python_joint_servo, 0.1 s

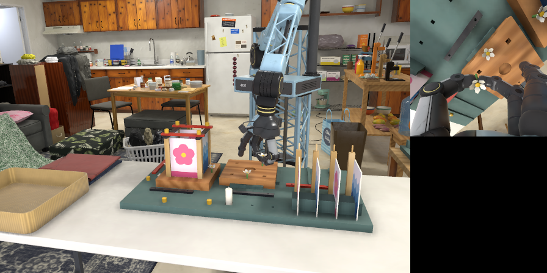R joints -49 54 -24 90 22 47 131, 662 371 120, -6 -11 -99, -40 -91 12, 1, tips 0 -16 157, 30 95 176, 0 8 159, -30 95 176. Torso joints 607. Base. Camera 1642 988 542, -71 -64 -27, -66 75 -3
arm.servo_j([-0.857, 0.937, -0.419, 1.578, 0.382, 0.820, 2.285])
arm.gripper.move(0.001)
arm.move_thumb(0.000, -0.016, 0.157)
arm.move_index(0.030, 0.095, 0.176)
arm.move_middle(0.000, 0.008, 0.159)
arm.move_ring(-0.030, 0.095, 0.176)
torso.move(0.607)
base.move(0.000, 0.000, 0.000)

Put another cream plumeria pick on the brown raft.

arm.servo_j([-0.864, 0.877, -0.420, 1.716, 0.377, 0.753, 2.247])
arm.gripper.move(0.000)
arm.move_thumb(0.000, -0.012, 0.155)
arm.move_middle(0.000, 0.001, 0.156)
